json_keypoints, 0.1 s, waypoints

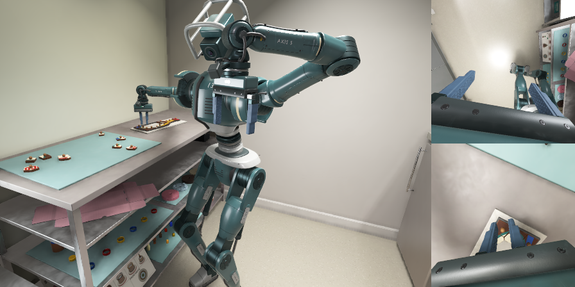R 81 -672 934, 2 4 -100, 85 -53 -1, 22. L 318 375 1180, 0 0 -100, 0 -100 0, 110. Base. Camera 755 809 1335, -62 -71 -32, -76 65 3
{"right": {"points": [78.7, -676.4, 1053.9, 62.6, -660.9, 934.2, 98.5, -683.3, 933.9]}, "left": {"points": [317.8, 374.9, 1299.8, 318.1, 309.9, 1179.8, 317.9, 439.9, 1179.9]}, "base": [0.0, 0.0, 0.000]}

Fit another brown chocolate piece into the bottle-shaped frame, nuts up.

{"right": {"points": [147.7, -649.7, 1056.3, 136.9, -629.6, 936.6, 168.7, -657.5, 936.5]}, "left": {"points": [317.9, 375.0, 1299.6, 318.2, 310.1, 1179.6, 318.0, 440.1, 1179.6]}, "base": [0.4, 0.1, 0.000]}
